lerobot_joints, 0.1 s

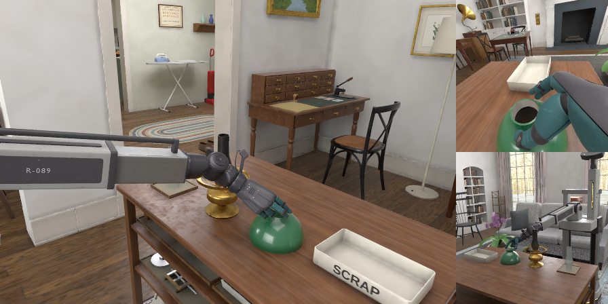R joints 10 79 164 130 41 -57, 825 -219 891, 71 -1 -71, 0 -100 1, 71, tips 15 4 122, 24 91 123, 6 90 123, -9 32 78, -19 32 70. Torso joints 636. Base. Camera 161 -825 1384, 58 74 -34, 79 -61 2
{"j1.pos": 9.7, "j2.pos": 79.2, "j3.pos": 163.9, "j4.pos": 130.1, "j5.pos": 41.3, "j6.pos": -56.9, "grip.pos": 77, "thumb_x.pos": 14.6, "thumb_y.pos": 4.0, "thumb_z.pos": 122.2, "index_x.pos": 23.9, "index_y.pos": 90.6, "index_z.pos": 122.6, "middle_x.pos": 6.1, "middle_y.pos": 90.4, "middle_z.pos": 122.8, "ring_x.pos": -9.1, "ring_y.pos": 31.5, "ring_z.pos": 78.2, "little_x.pos": -18.7, "little_y.pos": 32.2, "little_z.pos": 70.4, "t1.pos": 636.3, "forward.pos": 0.0, "left.pos": 0.0, "turn_left.pos": 0.0}

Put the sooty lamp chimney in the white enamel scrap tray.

{"j1.pos": 9.0, "j2.pos": 82.0, "j3.pos": 140.8, "j4.pos": 132.8, "j5.pos": 42.6, "j6.pos": -60.7, "grip.pos": 77, "thumb_x.pos": 14.7, "thumb_y.pos": 5.0, "thumb_z.pos": 122.2, "index_x.pos": 23.7, "index_y.pos": 90.3, "index_z.pos": 123.1, "middle_x.pos": 6.1, "middle_y.pos": 89.3, "middle_z.pos": 122.8, "ring_x.pos": -9.1, "ring_y.pos": 31.4, "ring_z.pos": 77.7, "little_x.pos": -18.3, "little_y.pos": 32.5, "little_z.pos": 71.0, "t1.pos": 636.4, "forward.pos": 0.0, "left.pos": 0.0, "turn_left.pos": 0.0}
